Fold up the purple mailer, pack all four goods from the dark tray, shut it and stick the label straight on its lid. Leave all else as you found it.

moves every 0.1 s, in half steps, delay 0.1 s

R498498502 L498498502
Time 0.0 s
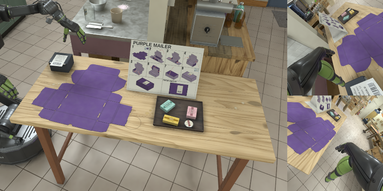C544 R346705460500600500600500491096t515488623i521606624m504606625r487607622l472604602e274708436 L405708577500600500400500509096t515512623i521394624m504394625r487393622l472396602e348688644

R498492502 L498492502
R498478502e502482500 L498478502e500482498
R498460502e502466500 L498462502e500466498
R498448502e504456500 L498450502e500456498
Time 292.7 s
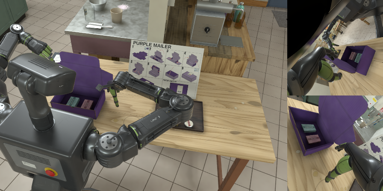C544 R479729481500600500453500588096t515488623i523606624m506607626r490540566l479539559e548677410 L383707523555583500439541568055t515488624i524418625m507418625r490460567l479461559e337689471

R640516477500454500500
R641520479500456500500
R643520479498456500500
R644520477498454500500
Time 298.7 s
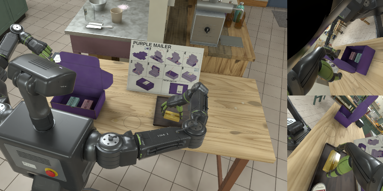C544 R549746470500600500405500531077t515499626i524592627m506591625r490541557l478542552e554689395 L383707523555583500439541568055t515488624i524418625m507418625r490460567l479461559e338689471

R482472502502508500500r500501499l500500499
R456462505502516500500
R429458510500526500500
R399464515500538500500t500540497r500501499
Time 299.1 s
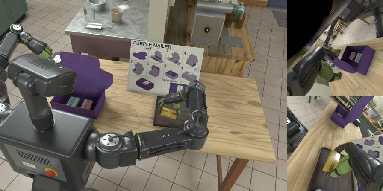C544 R540739471500600500409500542077t515499626i524591627m506591625r490542556l478542551e556686391 L383707523555583500439541568055t515488624i524418625m507418625r490460567l479461559e338689471

R379474517500546500500e506482481
R369476518502550500500e504474496
R367476520502552500500
R373478520502550502500
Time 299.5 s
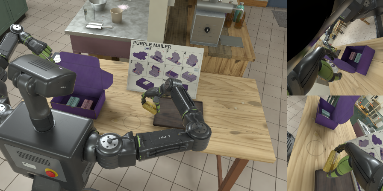C544 R514734475501600500430501571076t515499626i524591627m506591625r490543556l478542551e556682390 L383707523555583500439541568055t515488624i524418625m507418625r490460567l479461559e338689471

R377480517502548502500
R379480517500546502500
R381478517500546502500
R379480519502546500500
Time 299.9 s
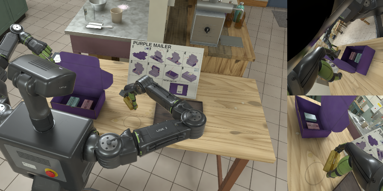C544 R487730479500600499458501591076t514499626i524591627m506591625r490543556l478542551e551677404 L383707523555583500439541568055t515488624i524418625m507418625r490460567l479461559e338689471

R376482521502546500500e432478614
R372486526502544502500e410474620
R372494530502536502500
R372502530500530500500t501539498
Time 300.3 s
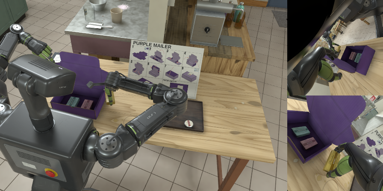C544 R460728485500600500487500599076t514499626i524591627m506591625r490543556l478542551e533673428 L383708523555583500439541568055t515488624i524418625m507418625r490460567l479461559e338689471

R375506531500526500500
R373508532502526502500e364500579
R375508531502524502500
R381510531502522500500e366524546
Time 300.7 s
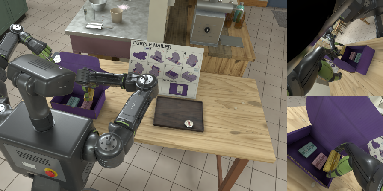C544 R432730492500600500507500600076t514499626i524591627m506591625r490543556l478542551e504674445 L382707523555583500439541568055t515488624i524418625m507418625r490460567l479461559e338689471

R390520528502520500500e369548534
R412536521502516500500e393556519
R443554514502510502500e432570505
R472566505e464582498
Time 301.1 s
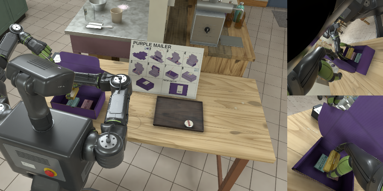C544 R413738497500600499519500598076t514499626i524591627m506591625r490543556l478542551e481685449 L382707523555583500439541568055t515488624i524418625m507418625r490460567l479461559e338689471

R492560501e481564496
R502546498
R502526498
R502512498
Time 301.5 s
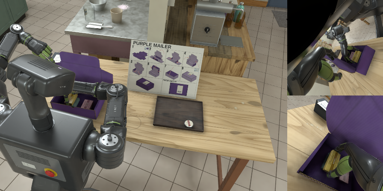C544 R412749497500600500519500598076t514499626i524591627m506591625r490543556l478542551e480695448 L383707523555583500439541568055t515488624i524418625m507418625r490460567l479461559e338689471

Rt502539498
hold
hold
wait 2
R504496496
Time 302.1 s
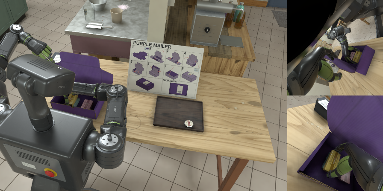C544 R412750497500600500519500598076t515499626i524591627m506591625r490543556l478542551e480695448 L382707523555583500439541568055t515488624i524418625m507418625r490460567l479461559e338689471

R504496496500502500500
R504496498
hold
R502498498
Rt501529501i499487501m499480498
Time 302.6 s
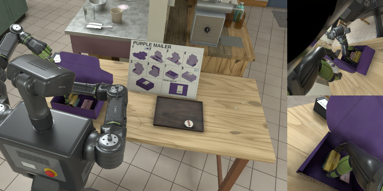C544 R412749497500600500520500598076t515499626i524591627m506591625r490543556l478542551e480695448 L382707523555583500439541568055t515488624i524418625m507418625r490460567l479461559e338689471

Rt500510501i500496500m500493500
Rt500499500i500501500m500501500
Rt500498500i500503500m500503500
Rt500497500i500504501m500505500
Rt500494499i500509499m500513500r500498504l500499504
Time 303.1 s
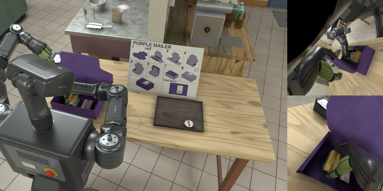C544 R412749497500600500520500598083t515495625i524594627m506594626r490543556l478542551e480695448 L383707523555583500439541568055t515488624i524418625m507418625r490460567l479461559e338689471

Rt500493498m500512499r500499503l500499503
Rt500496499i500506498m500507499r500498507l501498506
Rm500501500r500499504l501500503
Rl500500503
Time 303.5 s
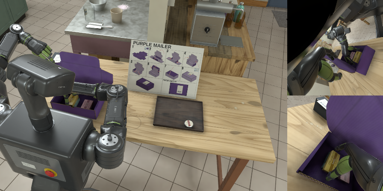C544 R412749497500600500520500598096t515490624i524601626m506605625r490541561l478540555e480695448 L383707523555583500439541568055t515488624i524418625m507418625r490460567l479461559e338689471

R502494498r500500502l500500502
R502476498r500500502
R504454498r500500502
R519432492500504500500r500500502l501500501
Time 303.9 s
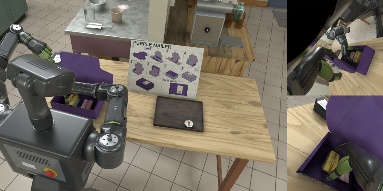C544 R412746497500600500520500598096t515490624i524600626m506605626r490540564l478540558e480693449 L382707523555583500439541568055t515488624i524418625m507418625r490460567l479461559e338689471

R541420486500508500500r500500502
R574432478500516500500e556462498
R605454469500524500500l500499501e580452492
R629472464500530500500e599462481
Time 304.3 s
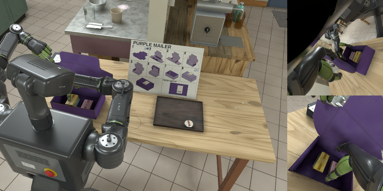C544 R423732494500600500528500596096t515490624i524600626m506605626r490540566l479540559e493684448 L382707523556583500439541568055t515488624i524418625m507418625r490460567l479461559e338689471

R640484459498532500500e604484473
R642488459498534500500e606492461
R644490458498534500500e605472451
R643494461498532498500e601472443
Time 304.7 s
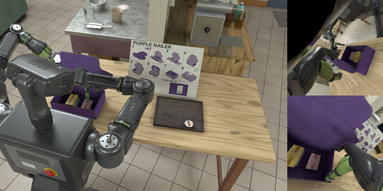C544 R453728486499600501550500587096t515490624i524600626m506605626r490540566l479539560e516680440 L383707523555583500439541568055t515488624i524418625m507418625r490460567l479461559e338689471

R645498462498532498500e599490433
R645506466498530500500e591498426
R646512470498528500500
R646512472500528498500
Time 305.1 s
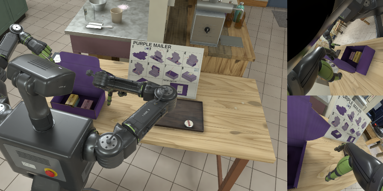C544 R484729479499600500568500573096t515490624i524600626m506605626r490540566l479539560e537679424 L383708523555583500439541568055t515488624i524418625m507418625r490460567l479461559e338690471

R646514472500528498500
R642516473500526500500e561506407
R642514473500526500500
R646512472500528498500
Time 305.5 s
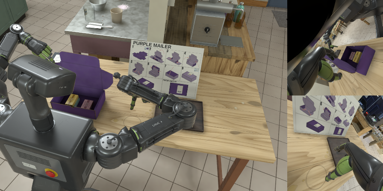C544 R515732474499600500582500558096t515490624i524600626m506605626r490540566l479539560e551681404 L383707523555583500439541568055t515488624i524418625m507418625r490460567l479461559e338688471

R646516472500528498500
R646512474500528500500
R644512473500528500500
R636512473500526498500
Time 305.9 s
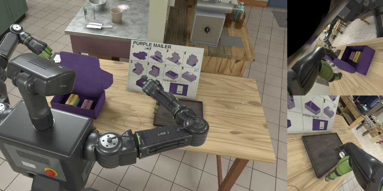C544 R547735469499600500592501540096t515490624i524600626m506605626r490540566l479539560e557683388 L383707523555583500439541568055t515488624i524418625m507418625r490460567l479461559e338689471

R624512477500524498500
R595508482502518498500
R561504487502512498500
R527500493
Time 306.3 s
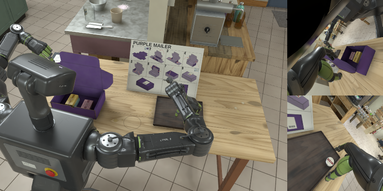C544 R570738465500600500597500525096t515490624i524600626m506605626r490540566l479539560e558684383 L383707523555583500439541568055t515488624i524418625m507418625r490460567l479461559e338689471

hold
hold
hold
hold
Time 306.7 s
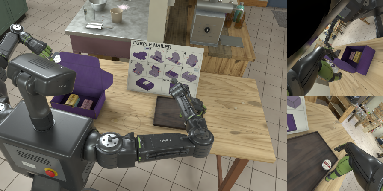C544 R573738465500600500597500524096t515490624i524600626m506605626r490540566l479539560e558684383 L383707523555583500439541568055t515488624i524418625m507418625r490460567l479461559e338689471

R500498498
R498498500
hold
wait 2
R497520492t500507501i500500499m500496500
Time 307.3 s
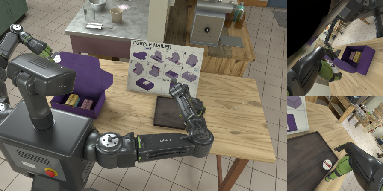C544 R572738465500600500597500524096t515490624i524600626m506605626r490540566l479539560e558684383 L383707523555583500439541568055t515488624i524418625m507418625r490460567l479461559e338689471

R495542487i500500499
R495552488i500500499m500496500
R498550496t500504500m500496500
R498542500t500503500i500504498m500496500
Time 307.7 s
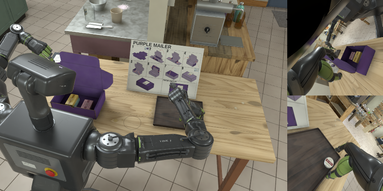C544 R572747463500600500597500524086t515497625i523595627m506601626r490540566l479539560e558687382 L383707523555583500439541568055t515488624i524418625m507418625r490460567l479461559e338689471

R500534498t500503500i501507498m500496500
R500522496t500503500i501509498m500495500
R500512498t500503500m500495500
R498504498t500503500m500495500
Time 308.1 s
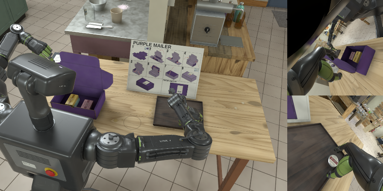C544 R572754463500600500597500524081t515501625i524601626m506595625r490540566l479539560e557689383 L383707523555583500439541568055t515488624i524418625m507418625r490460567l479461559e338689471

Rt500503500m500495500
Rt500503500m500495500
Rm500495500
Rt500503500m500495500
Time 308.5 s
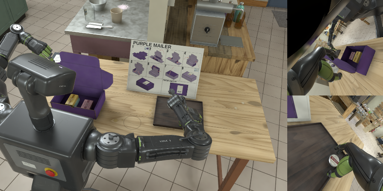C544 R572755463501600500597500524076t515504625i524604625m506589625r490540566l479539560e557689383 L383707523555583500439541568055t515488624i524418625m507418625r490460567l479461559e338689471

Rm500495500
Rt500503500m500495500
Rm500495500
Rt500503500m500495500
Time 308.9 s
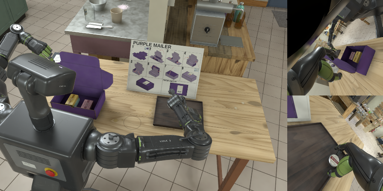C544 R572755463501600500597500524071t515507625i524604625m506583626r490540566l479539560e557689383 L383707523555583500439541568055t515488624i524418625m507418625r490460567l479461559e338689471

Rm500495500
Rt500502500m500495500
Rt500502500m500495500
Rt500502500m500495500
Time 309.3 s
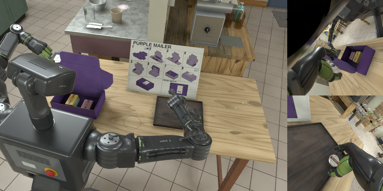C544 R572755463501600500597500524065t515510625i524604625m506577626r490540566l479539560e557689383 L383707523555583500439541568055t515488624i524418625m507418625r490460567l479461559e338689471

Rt500502500m500495500
Rt500503500m500494500
Rm500494500
Rt500503500m500494500
